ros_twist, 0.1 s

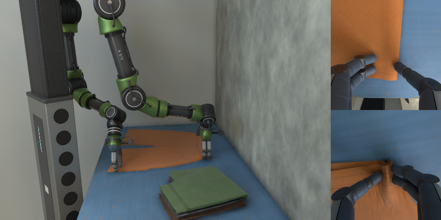R 484 -344 816, 0 0 -100, -63 -77 0, 17, tips 0 -16 142, 12 17 144, -12 17 144. L 89 -170 817, 0 0 -100, -64 -77 0, 31, tips 0 23 144, 12 -25 146, -12 -25 146. Base. Camera -546 -1357 1408, 60 76 -24, 78 -62 -3

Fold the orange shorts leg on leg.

right_twist: {linear: {x: 0.000, y: -0.004, z: -0.007}, angular: {x: 0.00, y: 0.00, z: 0.00}}
right_gripper: {position: 0.015}
right_thumb: {thumb_x: 0.000, thumb_y: -0.016, thumb_z: 0.007}
right_index: {index_x: 0.000, index_y: 0.013, index_z: 0.012}
right_middle: {middle_x: 0.000, middle_y: 0.015, middle_z: 0.012}
left_twist: {linear: {x: 0.000, y: 0.000, z: 0.000}, angular: {x: 0.00, y: 0.00, z: 0.00}}
left_gripper: {position: 0.033}
left_thumb: {thumb_x: 0.000, thumb_y: 0.034, thumb_z: 0.008}
left_index: {index_x: 0.000, index_y: -0.011, index_z: 0.008}
left_middle: {middle_x: 0.000, middle_y: -0.017, middle_z: 0.009}
cmd_vel: {linear: {x: 0.000, y: 0.000}, angular: {z: 0.00}}
